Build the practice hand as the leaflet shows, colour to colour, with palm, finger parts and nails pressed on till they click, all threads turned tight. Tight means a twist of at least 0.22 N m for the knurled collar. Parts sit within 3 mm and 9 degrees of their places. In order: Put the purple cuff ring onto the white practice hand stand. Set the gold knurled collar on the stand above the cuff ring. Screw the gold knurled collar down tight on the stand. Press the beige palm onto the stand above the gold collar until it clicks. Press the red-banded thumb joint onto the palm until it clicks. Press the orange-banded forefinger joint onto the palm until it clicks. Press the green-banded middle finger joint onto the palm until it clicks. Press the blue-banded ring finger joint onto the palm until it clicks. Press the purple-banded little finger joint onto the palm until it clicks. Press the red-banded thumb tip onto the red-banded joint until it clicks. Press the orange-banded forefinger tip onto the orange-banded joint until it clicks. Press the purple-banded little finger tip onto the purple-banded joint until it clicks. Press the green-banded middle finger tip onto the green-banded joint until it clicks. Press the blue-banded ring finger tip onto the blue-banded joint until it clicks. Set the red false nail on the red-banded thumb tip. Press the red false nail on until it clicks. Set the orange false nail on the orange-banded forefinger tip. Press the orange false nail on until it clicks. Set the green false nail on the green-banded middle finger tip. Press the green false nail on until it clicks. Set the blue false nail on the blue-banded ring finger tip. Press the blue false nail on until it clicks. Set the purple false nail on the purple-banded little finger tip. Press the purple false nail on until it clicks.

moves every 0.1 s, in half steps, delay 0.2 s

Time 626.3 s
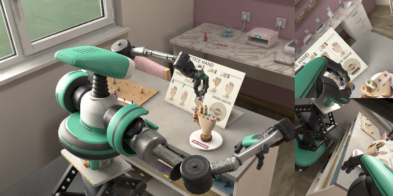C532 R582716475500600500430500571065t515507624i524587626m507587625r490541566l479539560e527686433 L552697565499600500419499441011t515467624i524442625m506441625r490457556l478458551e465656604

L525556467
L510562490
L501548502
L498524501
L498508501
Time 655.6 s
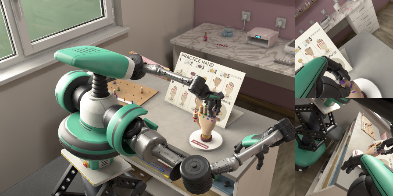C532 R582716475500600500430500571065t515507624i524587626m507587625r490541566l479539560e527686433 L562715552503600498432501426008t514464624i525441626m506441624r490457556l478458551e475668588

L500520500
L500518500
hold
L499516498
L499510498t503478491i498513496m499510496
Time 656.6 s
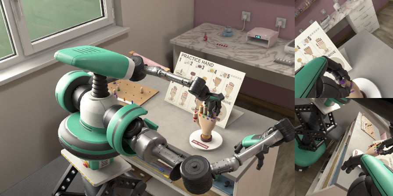C532 R582716475500600500430500571065t515507624i524587626m507587625r490541566l479539560e527687433 L562716552503600498432501427008t514464624i524440626m505442625r490457556l478458551e476669588

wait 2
Lt503484495i498510497m500507497
Lt501494498i499503499m500503499
Lt500501500i500499500m500499500
Lt500501500i500499500m500499500
Lt500501500i500498500m500498500
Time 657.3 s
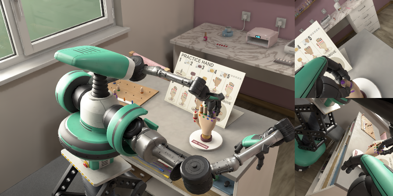C532 R582716475500600500430500571065t515507624i524587626m507587625r490541566l479539560e527687433 L562716552503600498433501426010t514465624i524439626m505441625r490457556l478458551e476669588

Lt500502500i500498500m500498500
Lt500506500i500495500m500494500r500501501l500501501
L500498500t501512500i499490499m500487500r500501502
Lt501510500i499492499m500490500r500502506l501502505
Lm501495500r500501504l501501504
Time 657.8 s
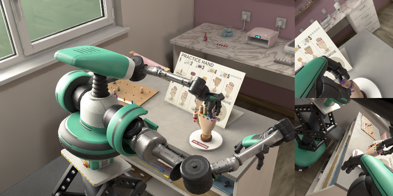C532 R582716475500600500430500571065t515507624i524587626m507587625r490541566l479539560e527687433 L562716552503600498433501426024t514472624i524432626m506433625r490458557l478459552e476669588

Li500499500r500502504
Lr500502503l500500502
L500496500r500501503
L500476500l500500502
L497452502r500499502
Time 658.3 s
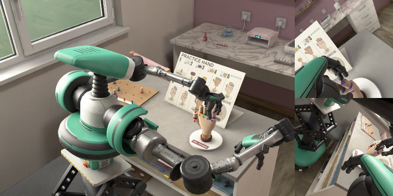C532 R582716475500600500430500571065t515507624i524587626m507587625r490541566l479539560e527687433 L562715552503600498433501426035t515478624i524428625m506428625r490461563l478461557e476669588

L485432513500502500500l501500502
L469430529500504500500
L447456553500506500500r500500501e463472578
L428490571500508503500e449482603
L420508580500510503500
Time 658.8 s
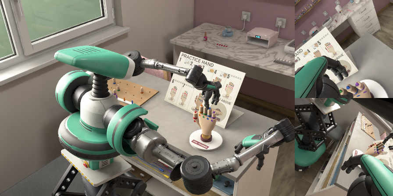C532 R582716475500600500430500571065t515507624i524587626m507587625r490541566l479539560e527687433 L556702557503600499431501428035t515478624i524428625m506428625r490460566l479461559e471662596

L418510581500510503500
L418508578500510503500
L418508578500510503500e418508588
L420510580500510503500e409510583
L418510581500510503500e405514573
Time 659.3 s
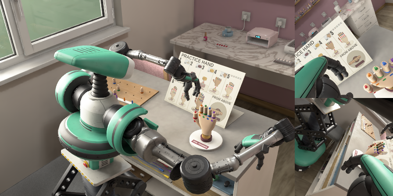C532 R582716475500600500430500571065t515507624i524587626m507587625r490541566l479539560e527686433 L536703578503600499425501434035t515478624i524428625m506428625r490460566l479461559e453663623

L418510581500510503500e400518567
L417508580500510503500
L418508578500510503500
L418508578500510503500
L417510577500510503500
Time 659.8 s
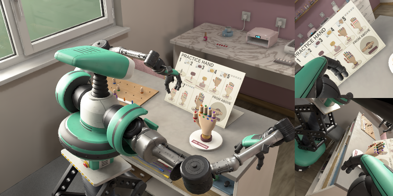C532 R582716475500600500430500571065t515507624i524587626m507587625r490541566l479539560e527687433 L515705600502600499419501441035t515478624i524428625m506428625r490460566l479461559e426668640

L417512577500510503500e376524516
L417512577501510502500
L416510575500510500500
L415512574500508500500
L414514572500508503500
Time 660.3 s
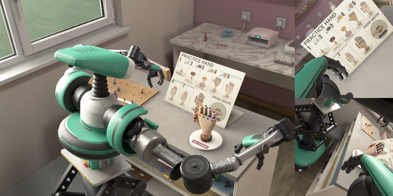C532 R582716475500600500430500571065t515507624i524587626m507587625r490541566l479539560e527686433 L494708620502600499414501449035t515478624i524428625m506428625r490460566l479461559e394676643

L414516572500510503500
L414518572500510500500
L413518570500510500500
L411518569501510502500
L411520569501508502500
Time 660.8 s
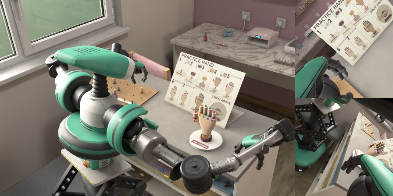C532 R582716475500600500430500571065t515507624i524587626m507587625r490541566l479539560e527686433 L472712639501600498410501457035t515478624i524428625m506428625r490460566l479461559e366683632

L411522569501508502500e436516445
L410522567500510500500e447518447
L410522567500510500500e458516452
L409524565501508502500e463512455
L408528564501508502500
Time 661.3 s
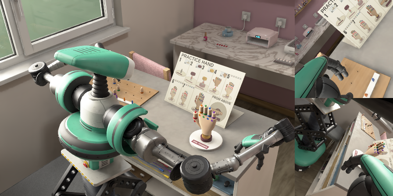C532 R582716475500600500430500571065t515507624i524587626m507587625r490541566l479539560e527686433 L450717657501600499407501464035t515478624i524428625m506428625r490460566l479461559e350687618

L408526561501510502500
L408528561500510503500
L407530559500510503500
L407530559501510502500e493512490
L407530559501510502500
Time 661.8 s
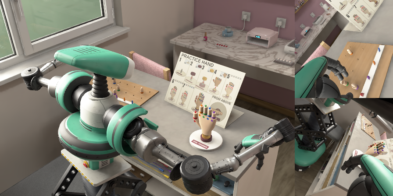C532 R582716475500600500430500571065t515507624i524587626m507587625r490541566l479539560e527687433 L426724674500600499404500472035t515478624i524428625m506428625r490460566l479461559e344688610

L407528559501508502500
L406530558501508502500
L409528558501510502500
L409528558500510503500
L409528558500510503500
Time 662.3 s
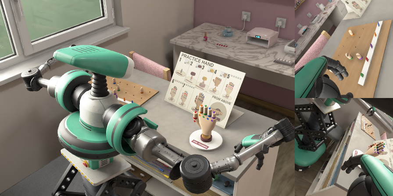C532 R582716475500600500430500571065t515507624i524587626m507587625r490541566l479539560e527686433 L402732690501600500402501481035t515478624i524428625m506428625r490460566l479461559e345689612

L407528559501510502500
L410528557501508502500
L423530548501506502500
L444534535501506502500
L470532519
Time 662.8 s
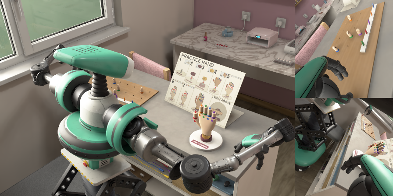C532 R582716475500600500430500571065t515507624i524587626m507587625r490541566l479539560e527686433 L381739705501600499401501488035t515478624i524428625m506428625r490460566l479461559e355687623

L487528507
L496518501
hold
L500500500501500502500
hold
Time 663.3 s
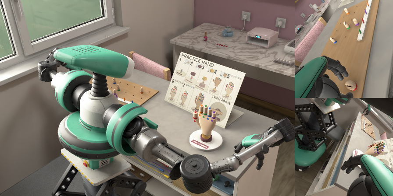C532 R582716475500600500430500571065t515507624i524587626m507587625r490541566l479539560e527686433 L377745708501600500400501490035t515478624i524428625m506428625r490460566l479461559e359687628

hold
L503510498
L506520495
L505524496
L502522499
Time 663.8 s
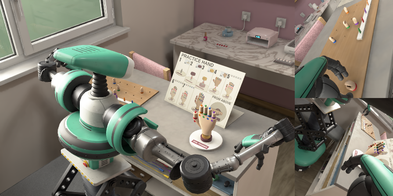C532 R582716475500600500430500571065t515507624i524587626m507587625r490541566l479539560e527686433 L377747707500600500400500490035t515478624i524428625m506428625r490460566l479461559e359687627

L500514500
hold
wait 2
Lt500496500i500505500m500504500
hold
Lt500496500i500505500m500504500
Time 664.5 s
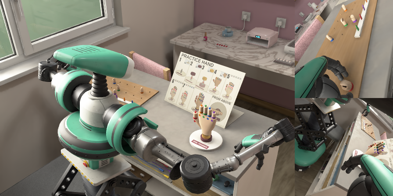C532 R582716475500600500430500571065t515507624i524587626m507587625r490541566l479539560e527686433 L378751707500600500400500490035t515478624i524428625m506428625r490460566l479461559e359687627

Lt500496500i500505500m500504500
Li500505500m500504500
Lt500497500i500505500m500504500
Lt500496500i500505500m500504500
Lt500496500i500505500m500504500
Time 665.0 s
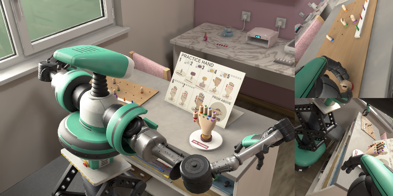C532 R582716475500600500430500571065t515507624i524587626m507587625r490541566l479539560e527686433 L378751707500600500400500490021t515472624i524437625m506435625r490460566l479461559e359687627

Lt500501500i500501500m500504500
Lm500504500
Lm500505500
Lm500505500
Lt500495499i500503499m500500499
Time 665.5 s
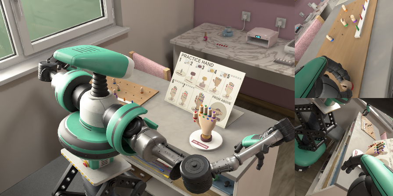C532 R582716475500600500430500571065t515507624i524587626m507587625r490541566l479539560e527686433 L378751707500600500400500490017t515472624i524439626m506441625r490460566l479461559e359687627

Lt501491498i499504499m500500499r500499498l500500498
Lt500492498r500500497
Lm500502499r500500497l500500497
L500492500t501493499i499504499m499503499r500500497
L500480500r500500497l501499498
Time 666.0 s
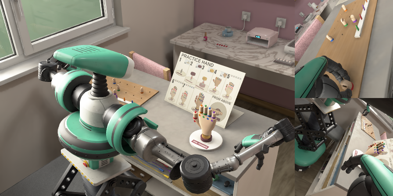C532 R582716475500600500430500571065t515507624i524587626m507587625r490541566l479539560e527686433 L378751707500600500400500490015t515470624i524440626m507441625r490460564l479460557e359687627

L511466495500498500500i500505498r500500497l501499498e481506484
L527454483500494500500r500500497l500499498e466512470
L552454470500490500500e452512453
L576460455499484498500i499504499r500499498l500500498
L590470443499480498500
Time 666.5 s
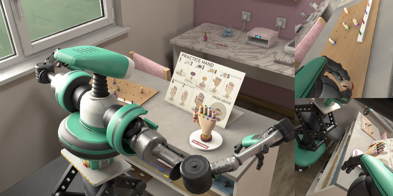C532 R582716475500600500430500571065t515507624i524587626m507587625r490541566l479539560e527687433 L381743705500600500401500487014t515470624i524441625m506442625r490460559l479459554e353689621

L597470440500480497500t501491498i499505499r500499498l500499498
L598470442500480497500t501490497m500504498r500499498
L598470442499480498500t501490497i498507498e481500470
L598470441499480498500r499499499e488500479
L597470440500480497500r499498499e491498484
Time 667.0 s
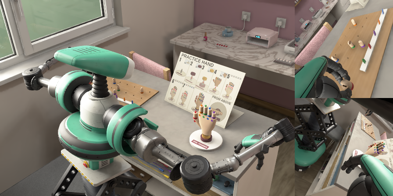C532 R582716475500600500430500571065t515507624i524587626m507587625r490541566l479539560e527686433 L404735690500600500404500470013t515469624i524440626m506442625r490459557l478458551e344689610

Re499498498 L597470440500480497500
L597470440499480498500e501490504
L597468440499482498500e511492519
L593474438499480498500e515496524
L595476437499480498500e521492532
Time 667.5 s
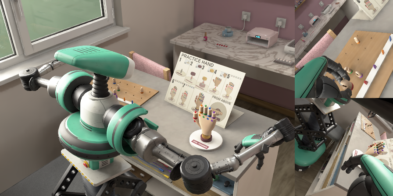C532 R582716475500600500430500571065t515507624i524587626m507587625r490541566l479539560e527686433 L429727674500600500411500454013t515470624i523440626m506443625r490457556l478458551e344687610

L596474435499480498500e533492545
L595476434499480498500
L593476433499480498500
L591478432500480500500
L592480429500480500500
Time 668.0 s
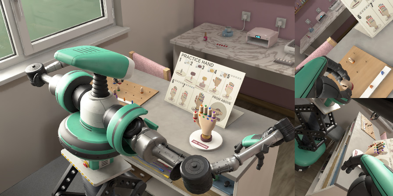C532 R582716475500600500430500571065t515507624i524587626m507587625r490541566l479539560e527686433 L453721657500600500421500439013t515470624i523440626m506443625r490457556l478458551e353685621

L592482429500480500500
L591482427500478500500
L589484426500478500500e624484563
L588486424499478498500e637480549
L588486424500478500500e643476538
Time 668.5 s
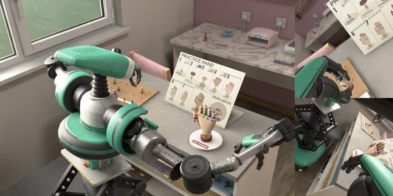C532 R582716475500600500430500571065t515507624i524587626m507587625r490541566l479539560e527686433 L476716638500600500434500425013t515470624i523440626m506443625r490457556l478458551e379682639

L587488422500480500500t500490497e648478521
L586488421500480500500e653480503
L584490418500480500500e647474488
L584492418500478500500e639456471
L582492419500478497500e627434453
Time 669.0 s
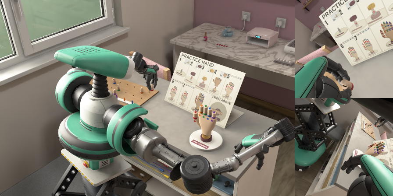C532 R582716475500600500430500571065t515507624i524587626m507587625r490541566l479539560e527686433 L498713617500600500450500414013t514470624i523440626m506442625r490457556l478458551e417676643

Re499498498 L582492419500480497500e615420437
L581490417499480498500e605416420
L581488417499480498500e597424408
L580494420502480499500e597462405
L583490420502480499500e590486406
